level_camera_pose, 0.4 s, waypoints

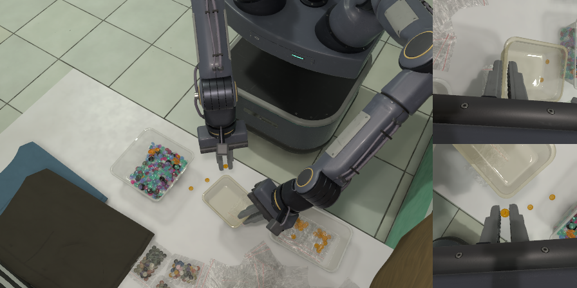R 14 846 444, 8 97 -23, -99 5 -14, 11. L 61 878 318, -60 80 1, -63 -48 62, 7. Camera 968, -1 86 51, 100 1 0
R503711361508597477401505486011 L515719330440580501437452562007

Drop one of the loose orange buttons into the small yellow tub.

R502714345517594469405507471009 L515719330440580501437452562005
